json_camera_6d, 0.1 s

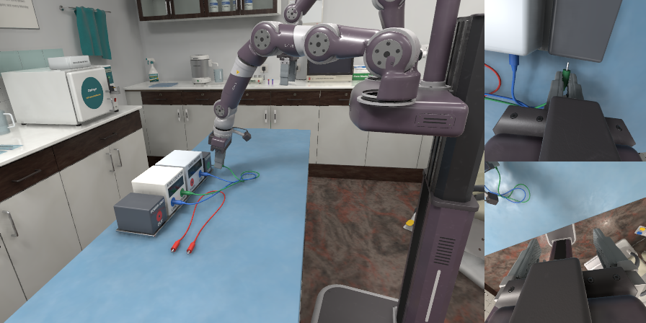R 173 -307 1143, -2 92 40, 39 -36 85, 94. L -86 9 1137, -13 85 51, 27 -47 84, 12. Base. Camera 482, -4 -93 -37
{"right": {"position": [0.173, -0.307, 1.143], "rotation": [-0.920, -0.170, 0.354, 0.392, -0.361, 0.846], "gripper": 0.094}, "left": {"position": [-0.086, 0.009, 1.137], "rotation": [-0.955, -0.247, 0.166, 0.267, -0.466, 0.844], "gripper": 0.012}, "base": [0.000, 0.000, 0.000]}

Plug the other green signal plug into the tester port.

{"right": {"position": [0.172, -0.307, 1.143], "rotation": [-0.920, -0.170, 0.354, 0.392, -0.363, 0.845], "gripper": 0.094}, "left": {"position": [-0.095, 0.009, 1.138], "rotation": [-0.958, -0.236, 0.161, 0.257, -0.469, 0.845], "gripper": 0.000}, "base": [0.000, 0.000, 0.000]}
